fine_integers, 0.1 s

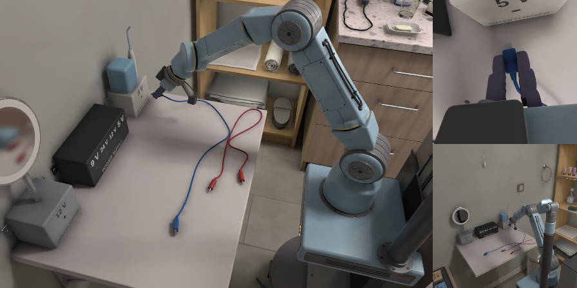R 702 -115 82, 62 7 -78, 5 -100 -5, 13. Camera 316 729 770, 15 -69 -71, -97 -24 2
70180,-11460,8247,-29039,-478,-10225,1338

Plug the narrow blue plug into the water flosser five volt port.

71679,-11898,7441,-29134,104,-10411,1
